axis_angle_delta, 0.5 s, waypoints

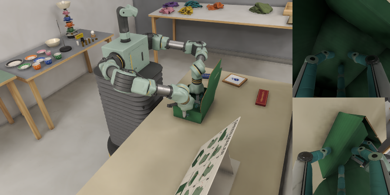R 515 -103 78, -3 59 -81, -5 81 59, 60, tips 0 -38 146, 32 20 146, -33 19 146. L 496 41 18, 0 0 -100, 46 89 0, 40, tips 0 28 147, 24 -14 146, -24 -14 147. Base. Camera 904 -1035 878, -49 66 -58, 84 54 -8

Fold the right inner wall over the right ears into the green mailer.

right position: 0.1 0.2 -1.2; rotation: -1.00 -0.05 -0.01 7.4; gripper: 5.9; thumb: 0.0 0.0 0.0; index: 0.0 -0.2 0.0; middle: 0.0 -0.2 0.1
left position: -0.1 0.1 -0.7; rotation: 0.19 0.98 -0.07 0.1; gripper: 4.7; thumb: 0.0 0.1 0.0; index: 0.5 -0.4 0.2; middle: -0.3 -0.1 0.1
base: 0.0 0.0 0.0
